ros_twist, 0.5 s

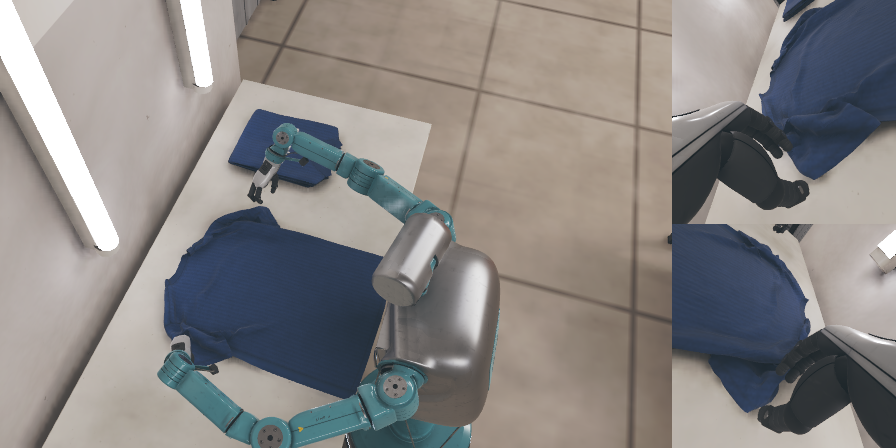R 652 -361 89, 0 0 -100, 49 87 0, 42, tips 15 19 124, 21 75 125, 4 76 125. L 660 235 89, 0 0 -100, -55 83 0, 41, tips 15 -20 124, 21 -75 125, 4 -77 125. Base. Camera 152 769 1726, 13 -55 -83, -96 -28 4

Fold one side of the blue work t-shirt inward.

right_twist: {linear: {x: 0.010, y: 0.013, z: -0.110}, angular: {x: 0.00, y: 0.00, z: 0.04}}
right_gripper: {position: 0.044}
right_thumb: {thumb_x: 0.000, thumb_y: -0.011, thumb_z: 0.001}
right_index: {index_x: 0.000, index_y: 0.009, index_z: 0.001}
right_middle: {middle_x: 0.000, middle_y: 0.006, middle_z: 0.000}
left_twist: {linear: {x: 0.021, y: -0.032, z: -0.109}, angular: {x: 0.00, y: 0.00, z: -0.08}}
left_gripper: {position: 0.044}
left_thumb: {thumb_x: 0.000, thumb_y: 0.000, thumb_z: 0.000}
left_index: {index_x: 0.000, index_y: 0.000, index_z: 0.000}
left_middle: {middle_x: 0.000, middle_y: 0.000, middle_z: 0.000}
cmd_vel: {linear: {x: 0.000, y: 0.000}, angular: {z: 0.000}}
